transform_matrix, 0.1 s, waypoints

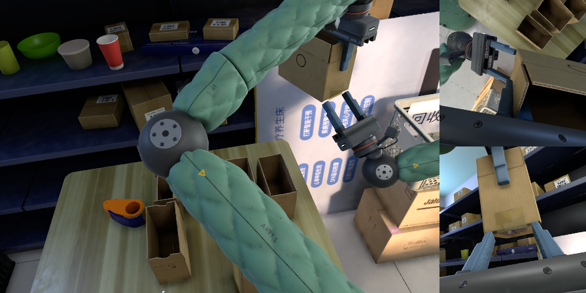R 729 329 473, 63 53 57, 64 -77 0, 61. L 737 334 577, 1 -1 -100, 77 64 0, 2. Camera 25 492 979, 70 17 -69, 15 -99 -9
right matrix: -0.441 0.643 0.626 0.729 -0.368 -0.766 0.528 0.329 0.819 0.002 0.574 0.473; gripper: 0.061
left matrix: -0.637 0.771 0.006 0.737 0.771 0.637 -0.005 0.334 -0.008 0.002 -1.000 0.577; gripper: 0.002

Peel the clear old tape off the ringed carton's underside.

right matrix: -0.435 0.642 0.632 0.731 -0.363 -0.767 0.529 0.330 0.824 0.001 0.567 0.476
left matrix: -0.637 0.771 0.008 0.737 0.771 0.637 -0.004 0.334 -0.008 0.004 -1.000 0.578; gripper: 0.000
